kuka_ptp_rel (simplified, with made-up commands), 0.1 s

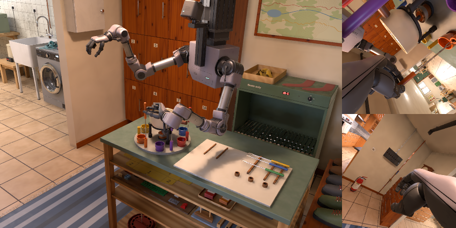R joints 60 26 100 28 -95 0, 644 -406 500, 46 -2 -89, 89 9 45, 30, tips 15 25 125, 22 69 125, 5 70 125, -11 40 66, -27 38 59. L joints 22 13 104 101 -87 -146, 533 71 262, 61 -80 1, 79 61 4, 7, tips 15 -35 124, 21 -58 125, 5 -56 125, -12 -43 56, -28 -40 51. Torso joints 731. Base. Camera 1297 1401 931, -52 -75 -41, -83 56 3

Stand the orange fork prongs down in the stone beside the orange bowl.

L: GRIP(0.0)
